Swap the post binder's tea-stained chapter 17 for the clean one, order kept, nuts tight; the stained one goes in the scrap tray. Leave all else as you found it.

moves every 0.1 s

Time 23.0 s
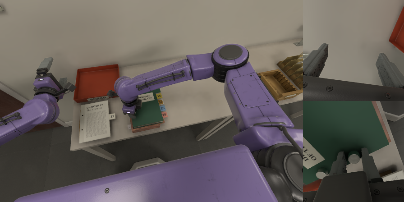C560 R477653319500600500488500401033e557572324 L400605348479515597503599485094e367572229 E488560

R501500499500513500500
R501500499500537500500e498493500
R500500499500560500500
R500499500500574500500e495485500
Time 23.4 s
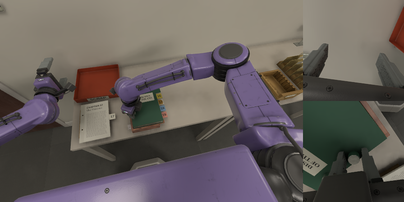C560 R478654319500600500459500409033e557571324 L400605348479515597503599486094e367572229 E488560

R500499500500578500500
R500499500500579500500e493482499
R500500500500580500500
R500500500500580500500e491481498
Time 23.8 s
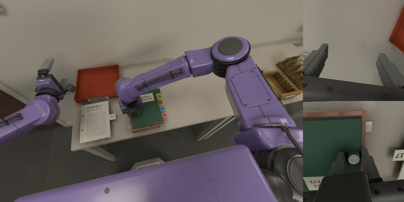C560 R477654319500600500404500473033e554565324 L400606348479515597503599485094e367572229 E488560

R500500500500580500500
R500500500500580500500e489479496
R500500500500580500500
R500499500500580500500e488477494
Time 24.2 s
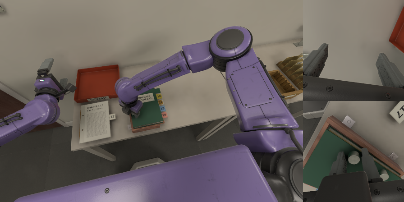C560 R478654319500600500418500558033e551558323 L400606348479515597503599485094e367572229 E488560

R500499500500580500500
R500499500500580500500e485477492
R500500500499579500500
R500500500500579500500e484477490
